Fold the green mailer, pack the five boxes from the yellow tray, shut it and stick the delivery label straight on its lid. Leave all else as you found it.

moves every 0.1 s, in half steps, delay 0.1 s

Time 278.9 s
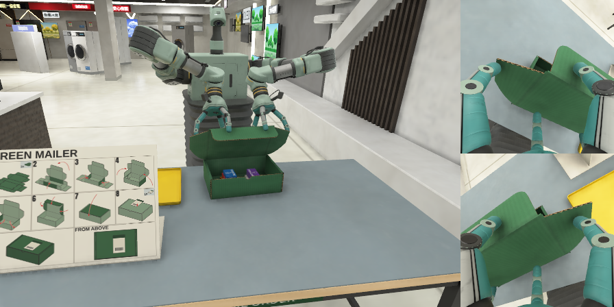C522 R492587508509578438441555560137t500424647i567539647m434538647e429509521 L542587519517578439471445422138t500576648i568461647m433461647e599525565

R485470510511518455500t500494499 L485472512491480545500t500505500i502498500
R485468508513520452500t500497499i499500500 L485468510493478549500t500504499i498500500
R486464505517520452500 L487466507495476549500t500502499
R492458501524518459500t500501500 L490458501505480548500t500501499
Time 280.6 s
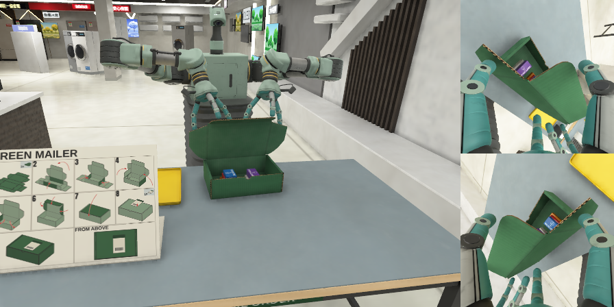C522 R490574508532583455479552583142t500420646i569540647m430540647e402519524 L538574519489583446517448416142t500580647i569460646m431460647e610534574

hold
R500496500514498503500 L500496500514502501500
R502496498527496505500e504496500 L500496498526502503500
R502500498531496507500 L498500498531504505500
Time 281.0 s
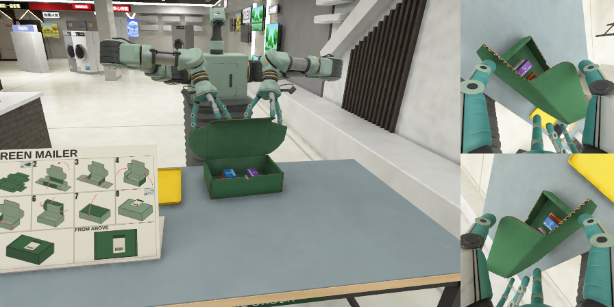C522 R490574508532587461478547586142t500420646i569540647m430540647e402519524 L538574519488587451516453413142t500580647i569460646m431460647e609533573

R500506502527494507500 L498506500527506505500
R499512506515492505500 L499512506515510505500
R497514510502488498500 L499514510502512504500
R493518513487484491500 L502518516484514504500
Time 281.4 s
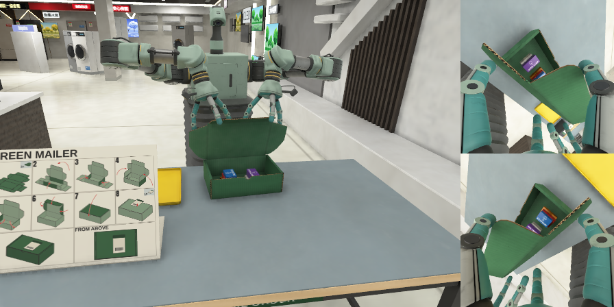C522 R490576508531591472473536589142t500420646i569540647m430540647e402519524 L538576519484591462513464408142t500580647i569460646m431460647e609534573

R491518515476482484500 L502518518472516503500
R491518515472482481500 L500518516466518505500
R495514511474484479500 L497514512467516509500t500498501
R499514508477486476500 L497514508469516511500t500497501i500502501
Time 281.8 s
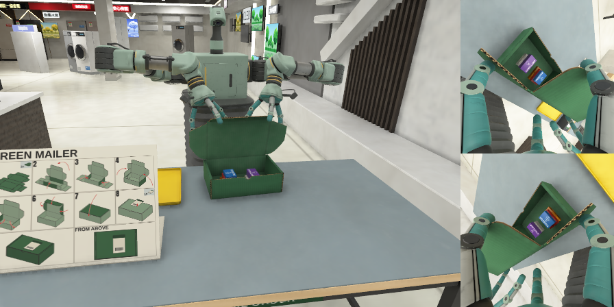C522 R489579510542583464468551580142t500418645i569542646m430540647e394525526 L538579521477583449506449414142t500583646i570458646m431460647e615541579

R503512506481488476500t500503502i500497501 L496512504473514513500t500496502
R502508504488490483500 L496510502481510510500t500495502i499504502
R502504502493494491500t500504502i499495502 Lt500494502i498505502
Rt500505502i498495502 Lt500494502i497506502
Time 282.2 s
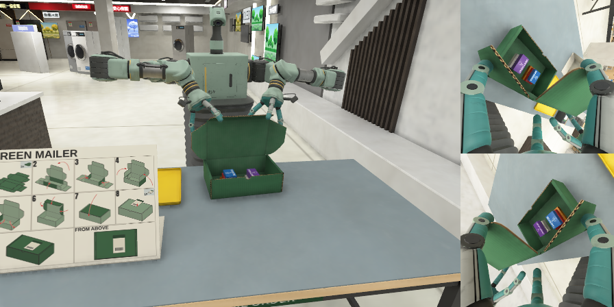C522 R489580510552575460470560574142t500418646i571542646m430540647e389531528 L537580521470575441505439421142t500583646i572458646m431460647e618547584

Rt500505502 Lt500493502
Rt500505502i498495502 Li496505502
hold
Rt500504501i498495501 Lt500495502i496505502
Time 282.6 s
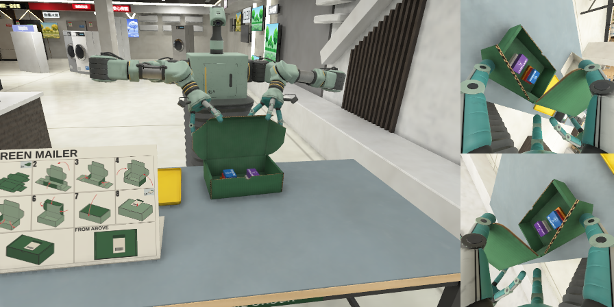C522 R489580510553575459470561574142t500420647i570541647m430540647e389532528 L537580521470575441505439421142t500580646i571459646m431460647e618547584

Rt500504501
Ri498496501
hold
R502500502500498498500t500501500i496496501m502499500 Lt500498501i497503501m502501500
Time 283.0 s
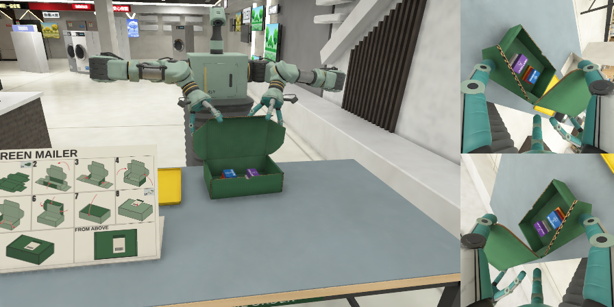C522 R489581510553575459470561574142t500421647i570540647m430540647e389532528 L537580521469575441505439421142t500579647i570460646m431460647e618547584

R504500500499494490500t500499500i495497500m505498500 L496500498495506509500t500499500i499501501m509505500
R506500495500490480500i499500500m504498500 L493500495492510517500t500489503i486508505m513508504
R510500495500490476500i500500501m504498500 L491502491490510523500t500493502i490506504m506504503
R512498495502494476500m504497500 L489502491490506523500t500493502i489506503m502501502
